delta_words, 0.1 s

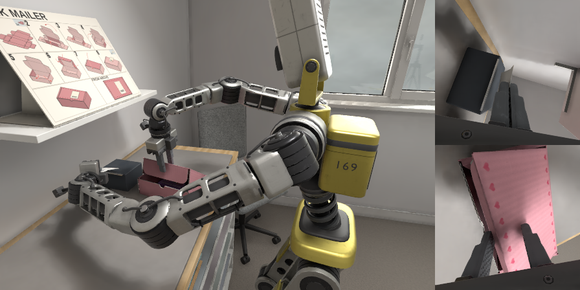R -174 403 826, 7 99 15, 43 -17 89, 38. L -403 417 797, -22 21 95, -5 -98 20, 0. Base. Camera 543, 0 37 93, 100 -1 0

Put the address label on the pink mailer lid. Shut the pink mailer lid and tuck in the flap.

R left 2 down 15 near 4 tipaway 1 tipright 1 open 3 L right 12 up 6 near 23 tipleft 1 close 1 B500500500
